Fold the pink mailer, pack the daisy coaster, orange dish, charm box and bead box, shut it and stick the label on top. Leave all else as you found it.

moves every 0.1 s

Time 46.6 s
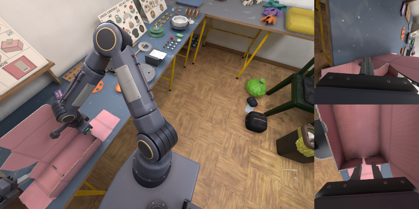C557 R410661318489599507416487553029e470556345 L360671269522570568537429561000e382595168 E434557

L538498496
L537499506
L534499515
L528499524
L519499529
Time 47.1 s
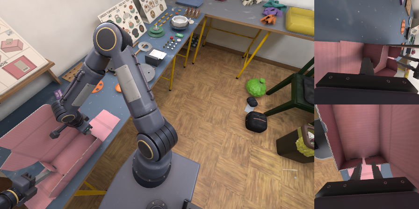C557 R410661318489599507416487553029e470556346 L377670273521570568537430561000e383589168 E434557

L510500531
L502500529
L496501526
L493500521
L495500512
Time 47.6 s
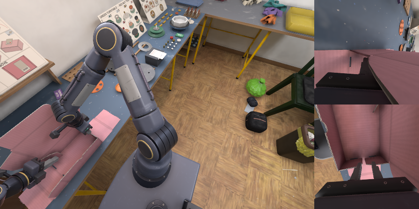C557 R410661318489599507416487553030e470556346 L378671287522570568537429561000e379590181 E434557

hold
hold
hold
L505499486
L508499470
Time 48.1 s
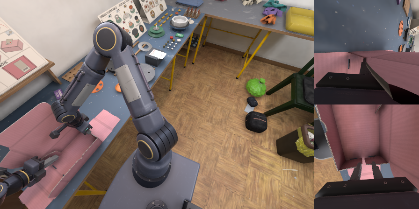C557 R410661318489599508416486553029e470555345 L378671286522570568537429560000e380590180 E434557

L501499457
L493499455
L494499451499502498500e515506457
L501498445498504496500
L508498443498505496500
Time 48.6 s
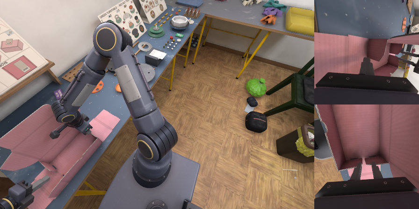C557 R410661318489599507416487553029e470556346 L377670262525570567537429560000e387590159 E434557

L514498444498504497500
L525499451
L535501464499501499500
L540503491
L535504518
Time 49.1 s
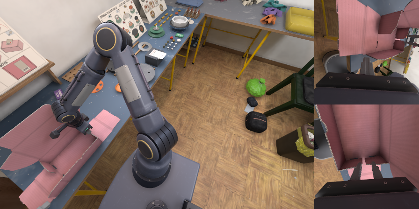C557 R410661318489599508416487553029e469556346 L390670242529571565537429561000e398585144 E434557

L513502529
L487500526
L476499527e482511521
L480498531
L488498536
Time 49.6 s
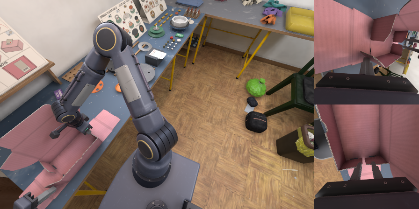C557 R410661318489599508416487553029e469556346 L388671256530571564537429560000e390587155 E434557

L498499536
L510499534
L518499530
L524499523
L526500515
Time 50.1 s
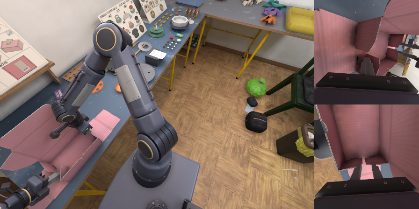C557 R410661318489599507416487553029e470556346 L393670272529571564537430561000e384586169 E434557

L525500507
L520500502
L498500498
L476499493
L465499482
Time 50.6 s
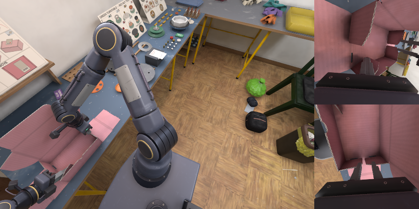C557 R410661318489599507416487553029e469556346 L395670272529571564537430561000e383585170 E434557

L466499472499500501500
L469499467491501505500e509485489
L472497467481501509500e510460510
L469495462473502512500e512445529
L464496455468502514500e514445536
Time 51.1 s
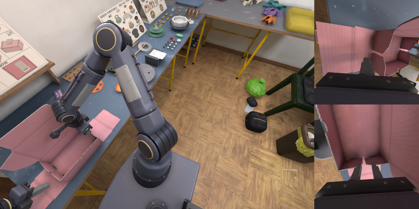C557 R410661318489599507416487553029e469556346 L378670256522586546545449574000e388573170 E434557

L461501452467501516500e512458540
L461507451467501516500e507472540
L468513459475501512500
L476515470484501508500
L489512484
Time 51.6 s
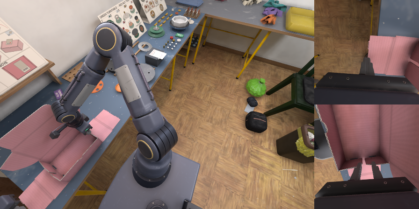C557 R410661318489599507416487553029e469556345 L362673235502600504552495585000e391562184 E434557

L496504495497500502500
hold
hold
hold
hold
L501500501
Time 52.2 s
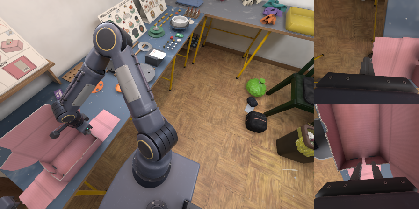C557 R410661318489599507416487553029e470556346 L360675233500600500552500585000e391562186 E434557

L502501502
hold
hold
hold
L500505502
L500510504
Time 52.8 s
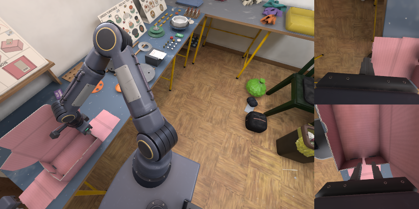C557 R410661318489599507416487553029e469556346 L360676234500600500552500585000e390562186 E434557

L501511504
L502507502500501500500
L504503504
L505500507
L504496506
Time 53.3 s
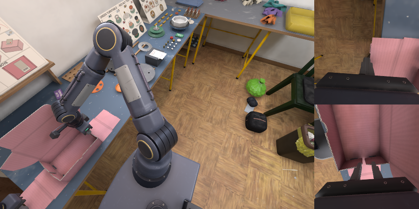C557 R410661318489599507416487553029e470556346 L361679235500600499553501585000e389564189 E434557

L504493506501500499500
L504489506504500497500
L505486507508500495500
L506483508513500493500
L506481510517500490500
